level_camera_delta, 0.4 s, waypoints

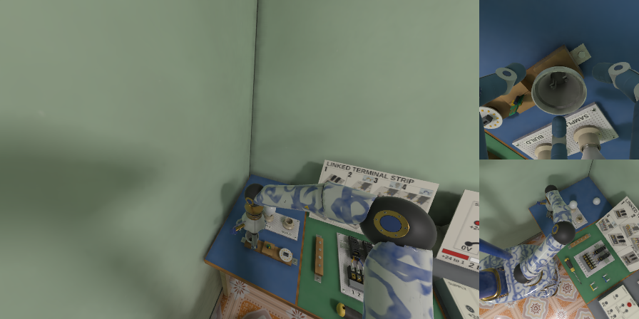R 53 654 350, 0 100 -1, -4 1 100, 76, tips 0 -46 147, 40 23 147, -40 23 147. Base. Camera 723, 0 59 80, 100 0 0

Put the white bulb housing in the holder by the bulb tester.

R500501500500499500487t500509500i493496500m507496500 B500500500
